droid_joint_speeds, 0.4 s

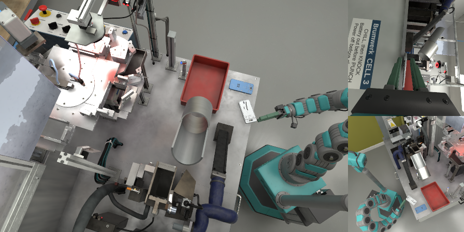R joints 47 10 14 37 39 25 -71, 362 72 5, 22 98 0, 1 0 100, 23. Torso joints 196. Camera 255 642 1215, 27 -15 -95, -48 -87 0

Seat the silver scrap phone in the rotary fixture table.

[-0.09, -0.03, -0.56, 0.00, 0.79, 0.25, -0.54, 0.71, -0.001]
